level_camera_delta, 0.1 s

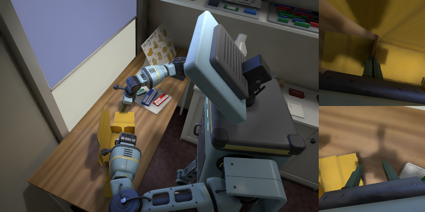R -148 949 838, -32 95 3, -6 -5 100, 55. L -128 944 451, -25 97 -2, -5 0 100, 2. Base. Camera 987, 6 74 67, 100 -8 0

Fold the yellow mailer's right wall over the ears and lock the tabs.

R499483485499499500501 L500507500500501498498 B500500500
